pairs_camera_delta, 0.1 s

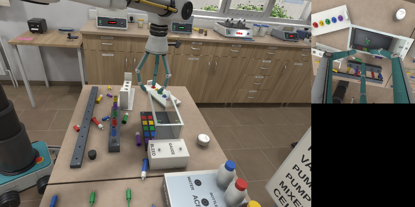R -12 -64 717, -10 82 56, -15 54 -82, 51, tips 0 -32 199, 28 16 200, -28 16 200. Base. Camera 526, 10 -83 -55

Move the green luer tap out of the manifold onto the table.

position x=+15 y=+27 z=-11 rotation rx=+0.2 ry=-6.0 rz=-4.5 grip=+1 thumb thumb_x=+0 thumb_y=+0 thumb_z=+0 index index_x=+0 index_y=+0 index_z=+0 middle middle_x=+0 middle_y=+0 middle_z=+0 | base forward=+0 left=+0 turn_left=+0.0
